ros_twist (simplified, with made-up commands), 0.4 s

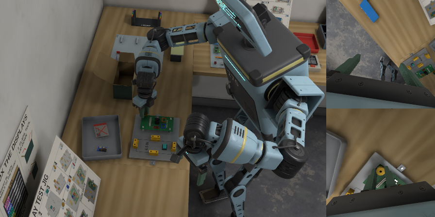R 478 -165 51, 0 0 -100, -89 -45 0, 22. L 513 361 306, 0 0 -100, 17 -98 0, 110. Base. Camera 958 1077 1430, -30 -64 -71, -93 38 5

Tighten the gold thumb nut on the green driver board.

right_twist: {linear: {x: 0.001, y: -0.001, z: 0.000}, angular: {x: 0.00, y: 0.01, z: -1.19}}
right_gripper: {position: 0.037}
left_twist: {linear: {x: 0.000, y: 0.000, z: 0.000}, angular: {x: 0.00, y: 0.00, z: 0.00}}
left_gripper: {position: 0.110}
cmd_vel: {linear: {x: 0.000, y: 0.000}, angular: {z: 0.000}}
